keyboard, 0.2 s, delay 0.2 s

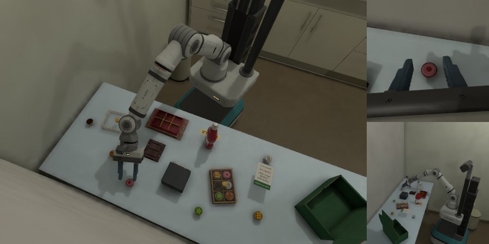R -203 848 189, -7 62 -78, -100 -1 9, 47. Base. Camera 1618, 2 88 47, 100 -3 0

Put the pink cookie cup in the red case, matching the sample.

> f16 s6 x3
